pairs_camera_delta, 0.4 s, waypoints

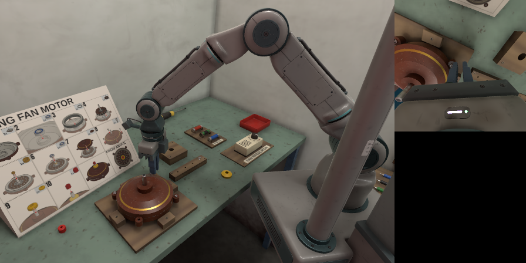R -141 121 825, -5 86 50, 26 -47 84, 11. Camera 590, 5 -86 -51

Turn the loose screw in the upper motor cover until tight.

position x=-3 y=-2 z=+2 rotation rx=-0.3 ry=+0.0 rz=-0.2 grip=+1
